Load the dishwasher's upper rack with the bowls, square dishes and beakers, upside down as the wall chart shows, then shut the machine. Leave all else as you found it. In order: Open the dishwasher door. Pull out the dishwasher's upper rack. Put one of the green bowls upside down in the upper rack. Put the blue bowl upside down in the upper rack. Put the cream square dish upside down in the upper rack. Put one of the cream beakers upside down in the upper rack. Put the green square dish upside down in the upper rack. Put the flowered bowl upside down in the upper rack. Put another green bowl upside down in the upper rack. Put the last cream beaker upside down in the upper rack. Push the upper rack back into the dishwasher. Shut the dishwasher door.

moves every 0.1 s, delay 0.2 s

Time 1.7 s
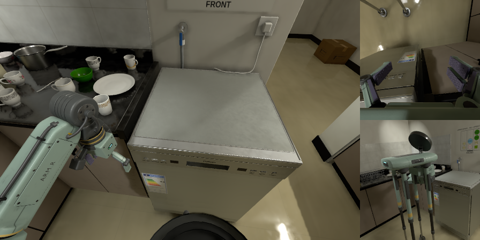C545 R441616314500600500404500529120e415594237 E517545

R500486500e501484499
R500492500e501489498
hold
hold
hold
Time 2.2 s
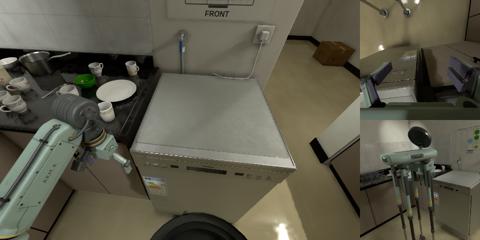C545 R441618314500600500404500529120e416595237 E517545

hold
R500499500
E508497
E529488
E551479
E561475
E548480
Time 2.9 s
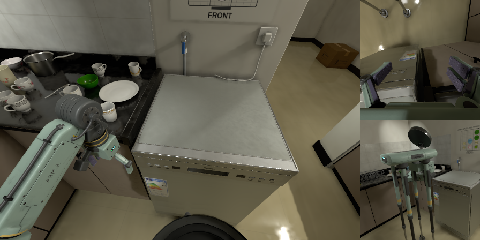C544 R446618317500600500406500535120e416595241 E520544

hold
hold
hold
hold
hold
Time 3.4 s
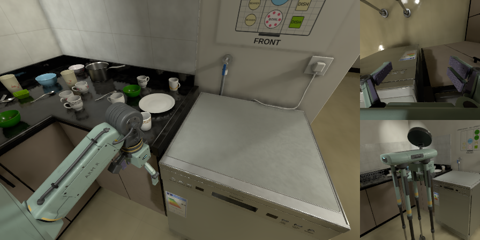C539 R465620325500600500415500552120e420597256 E531539

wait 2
B498503496
B493508487
B487515475
B482522463
B478528454
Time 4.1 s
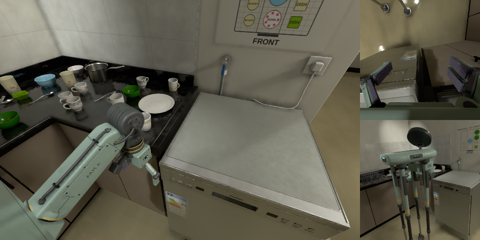C539 R465620325500600500415500552120e420597256 E532539

B474533446
B470538438
B468542432
B467544428
B467544429
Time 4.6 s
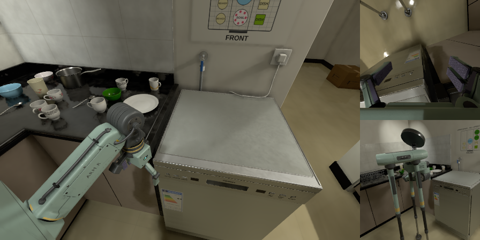C539 R465620325500600500415500552120e422597256 E532539

B467543430
B468541432
B470540434
B473535443
B477530451
